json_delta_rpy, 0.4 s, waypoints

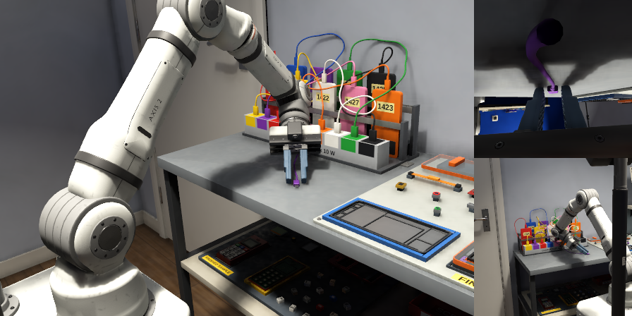R 486 -64 795, -63 -53 -57, 65 -76 0, 20. Base. Camera -181 -621 1152, 63 70 -34, 72 -69 -7

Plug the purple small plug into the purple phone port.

{"arm": {"position": {"x": 0.0, "y": 0.0, "z": -2.0}, "rotation": {"roll": 0.1, "pitch": -0.3, "yaw": -0.2}, "grip": 0.02}, "base": {"forward": 0.4, "left": 0.0, "turn_left": 0.0}}
